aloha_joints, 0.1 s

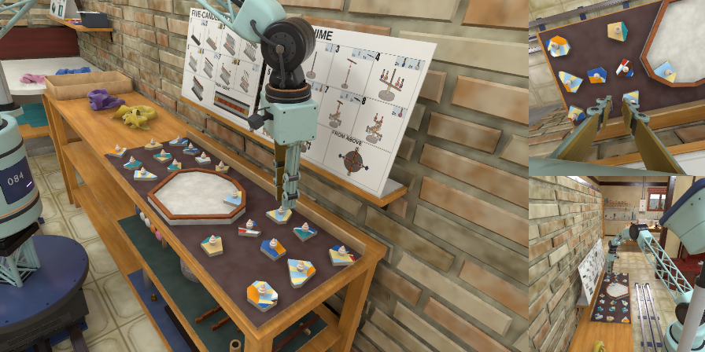R joints 13 52 68 5 56 140, 1000 -206 111, 8 5 -100, -40 92 2, 28. Torso joints 22. Base. Camera 975 -872 522, -4 88 -48, 99 8 7
[0.233, 0.916, 1.194, 0.086, 0.969, 2.451, 0.16, 0.022, 0.000, 0.000, 0.000]

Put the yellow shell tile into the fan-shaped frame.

[0.265, 0.984, 1.052, 0.129, 0.978, 2.381, 0.16, 0.022, 0.000, 0.000, 0.000]
